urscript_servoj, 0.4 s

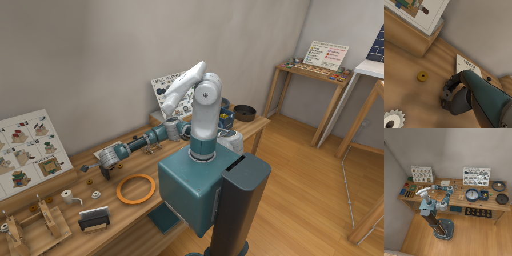R joints 74 7 -96 86 37 -83 96, 566 115 16, 0 1 -100, 98 -18 0, 20, tips 15 30 125, 24 64 126, 6 66 125, -10 40 65, -21 39 59. Torso joints 680. Base. Camera -228 352 815, 57 -61 -55, -71 -70 5
servoj([1.2972, 0.1306, -1.6743, 1.5037, 0.6488, -1.4547, 1.6832])
rq_move(201)
set_thumb([0.015, 0.030, 0.125])
set_index([0.024, 0.064, 0.126])
set_middle([0.006, 0.066, 0.125])
set_ring([-0.010, 0.040, 0.065])
set_little([-0.021, 0.039, 0.059])
set_torso([0.680])
set_base([0.000, 0.000, 0.0000])

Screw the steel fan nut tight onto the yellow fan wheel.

servoj([1.3748, 0.1429, -1.6268, 1.5591, 0.7239, -1.5218, 1.6595])
rq_move(241)
set_thumb([0.016, 0.042, 0.122])
set_index([0.023, 0.058, 0.125])
set_middle([0.006, 0.062, 0.124])
set_ring([-0.010, 0.040, 0.060])
set_little([-0.020, 0.040, 0.055])
set_base([0.000, 0.000, 0.0003])
